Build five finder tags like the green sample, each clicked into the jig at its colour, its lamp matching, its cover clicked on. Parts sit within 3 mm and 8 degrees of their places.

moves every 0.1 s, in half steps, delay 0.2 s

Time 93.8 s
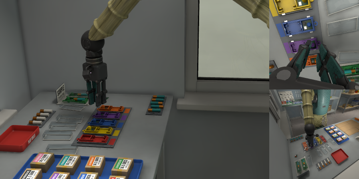C521 R463647622501600500428501569024e539511572

R516500617500554500500
R517502619500556500500
R518506613503554500500
R517520600503548500500e499564538
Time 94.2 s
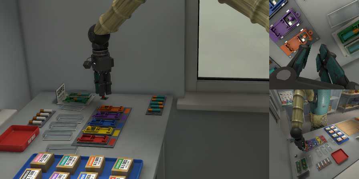C521 R467647652501600499467501594024e538521580

R511530579503538500500
R507532550501522501500
R502524520501510501500
R500510503
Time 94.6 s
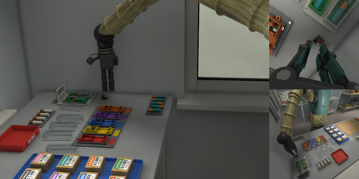C521 R469653666501600499490501599024e538535588

hold
hold
hold
hold
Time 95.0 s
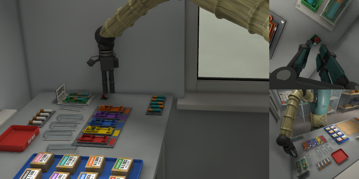C521 R469654667501600500492500600024e538536588

hold
R500498497
R499498496
hold
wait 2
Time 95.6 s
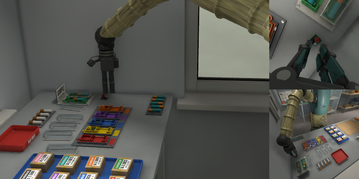C521 R469654666501600500491500600024e538536588

R497504500
R494510500
R493518498
R493520498
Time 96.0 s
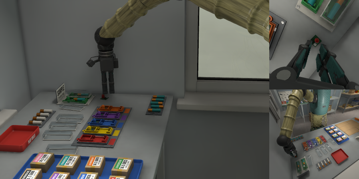C521 R468655666501600500491500600024e537537588

R497514500
R500508500
R501504499
R499500499500500500476
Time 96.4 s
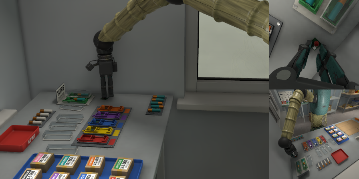C521 R468659666501600500491500600024e536540588

hold
hold
R501500499
R501496499
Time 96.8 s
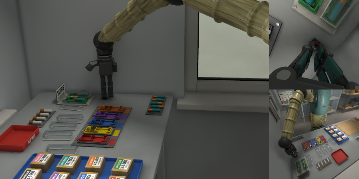C521 R467659666501600500491500600012e536541588

R501482499
R500464497
R499442493
R497430484
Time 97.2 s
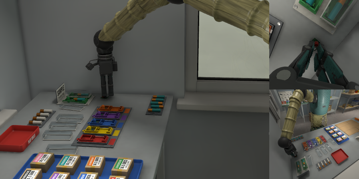C521 R468654666500600500491500600012e537538588

R497446457501498499500
R494472427501494499500
R490488402499494499500e496438453
R488494385499494499500e493438447
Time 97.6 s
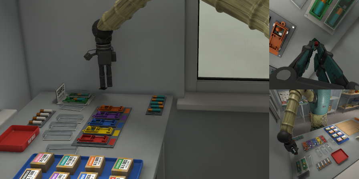C521 R466645655500600501489499599012e537525581

R491498379499492499500
R490498378499492499500
R487498377499492499500
R489500379500492500500
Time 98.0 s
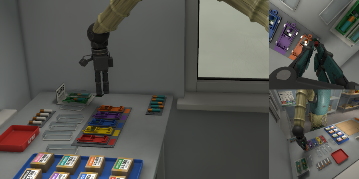C521 R464645632501600501484500599012e535512568

R489500379500492500500e491460439
R489498379497492500500
R489498379497492500500
R489500379499492499500
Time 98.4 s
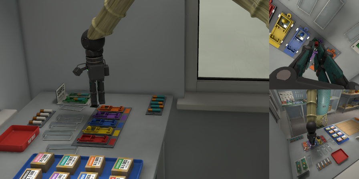C521 R461645602500600501477500597012e532503554

R489500379499492499500
R490506383500492500500e489482437
R493522402500494500500
R493534423497494500500
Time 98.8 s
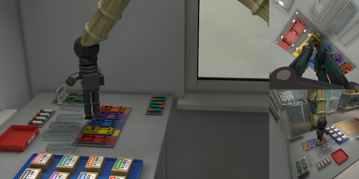C521 R459645579501600501472499596012e529498538

R494536454
R497528481
R502514496
R501504499
